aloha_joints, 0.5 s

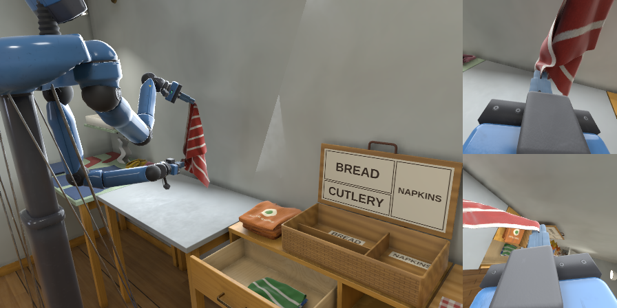R joints -44 51 87 -61 -106 -47, 631 51 1376, 70 -49 -52, 42 -30 86, 2. L joints -31 -4 95 -81 -50 76, 572 120 1052, 94 32 -12, 30 -94 -14, 2. Torso joints 815. Base. Camera -356 -1269 1547, 66 71 -27, 72 -69 -7
[-0.535, -0.075, 1.650, -1.411, -0.869, 1.326, 0.02, -0.762, 0.891, 1.520, -1.060, -1.847, -0.822, 0.02, 0.815, 0.000, 0.000, 0.000]

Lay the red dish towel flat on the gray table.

[-0.443, -0.140, 1.801, -1.125, -0.702, 0.828, 0.00, -0.665, 0.704, 1.817, -0.913, -1.823, -0.985, 0.00, 0.815, 0.000, 0.000, 0.000]
